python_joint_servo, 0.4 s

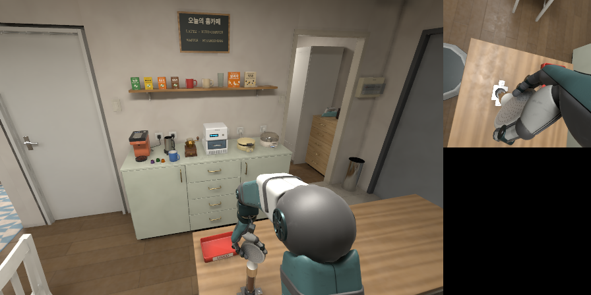R joints 6 18 108 54 -63, 476 -70 249, -32 -50 -80, 44 67 -60, 72, tips 17 3 125, 21 80 126, 4 99 125. Torso joints 748. Base. Camera 29 151 856, 90 -21 -39, -23 -97 0
arm.servo_j([0.111, 0.317, 1.883, 0.939, -1.106])
arm.gripper.move(0.072)
arm.move_thumb(0.017, 0.003, 0.125)
arm.move_index(0.021, 0.080, 0.126)
arm.move_middle(0.004, 0.099, 0.125)
torso.move(0.748)
base.move(0.000, 0.000, 0.000)

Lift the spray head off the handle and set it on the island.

arm.servo_j([0.095, 0.258, 1.964, 0.914, -1.810])
arm.gripper.move(0.064)
arm.move_thumb(0.013, 0.006, 0.125)
arm.move_index(0.021, 0.091, 0.125)
arm.move_middle(0.005, 0.093, 0.125)
